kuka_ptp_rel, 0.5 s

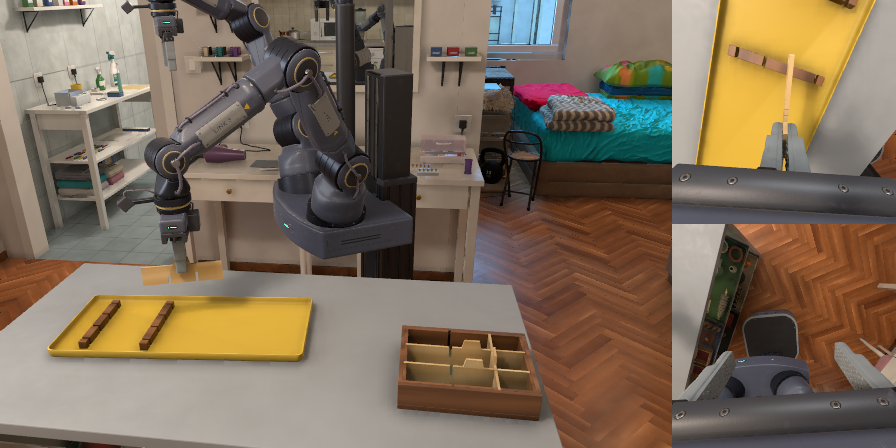R joints -23 19 11 56 -22 115 25, 420 -149 464, 0 0 -100, 0 -100 0, 110. L joints 14 29 -8 82 -17 62 -25, 492 405 133, 0 0 -100, -19 -98 0, 3. Torso joints 529. Base. Camera 551 1450 634, -32 -86 -38, -93 36 -2

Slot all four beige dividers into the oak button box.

L: PTP_REL {A1 9.66, A2 -8.49, A3 -5.17, A4 7.55, A5 3.04, A6 -3.75, A7 -1.08}
L: GRIP(0.2)
